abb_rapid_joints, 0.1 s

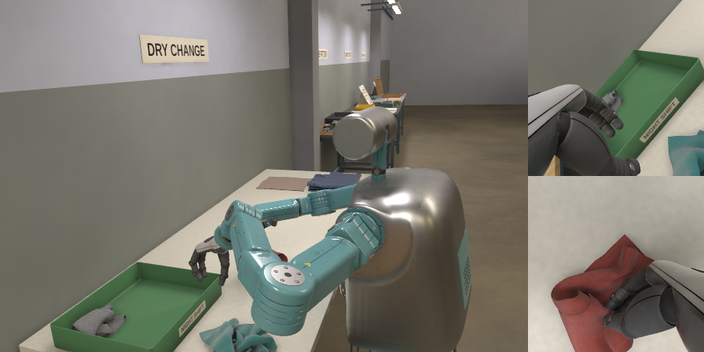R joints 79 7 -75 62 54 -103 -46, 553 -146 831, 7 -81 -59, -7 58 -81, 0, tips 16 46 123, 22 61 125, 4 60 124. L joints 58 94 -34 141 71 -70 53, 418 337 1021, 8 -1 -100, -100 0 -8, 43, tips 15 -18 124, 21 -75 125, 4 -76 126. Torso joints 247. Base. Camera -203 1063 1539, 51 -82 -26, -86 -51 -5
T_ROB_R: MoveAbsJ [78.7,7.1,-74.7,61.8,53.9,-103.1,-45.7], vmax, fine, tool0;
T_ROB_R: g_MoveTo 0.0;
T_ROB_R: Set_thumb [15.6,45.7,123.4];
T_ROB_R: Set_index [22.4,60.6,125.0];
T_ROB_R: Set_middle [4.5,60.0,123.9];
T_ROB_L: MoveAbsJ [58.2,94.2,-33.6,140.9,70.9,-69.5,52.9], vmax, fine, tool0;
T_ROB_L: g_MoveTo 42.7;
T_ROB_L: Set_thumb [15.5,-17.9,124.2];
T_ROB_L: Set_index [21.2,-75.5,125.1];
T_ROB_L: Set_middle [4.0,-75.8,125.8];
Set_torso [247.4];
Set_base [0.0,0.0,0.0];

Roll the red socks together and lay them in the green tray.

T_ROB_R: MoveAbsJ [78.7,7.0,-74.9,63.8,53.6,-103.3,-45.5], vmax, fine, tool0;
T_ROB_R: Set_thumb [18.2,70.5,110.4];
T_ROB_R: Set_index [20.4,43.4,118.2];
T_ROB_R: Set_middle [4.7,54.2,121.6];
T_ROB_L: MoveAbsJ [58.2,94.1,-33.6,140.9,70.9,-69.6,52.9], vmax, fine, tool0;
T_ROB_L: g_MoveTo 42.9;
T_ROB_L: Set_thumb [15.4,-18.0,124.2];
T_ROB_L: Set_middle [3.6,-75.0,125.2];
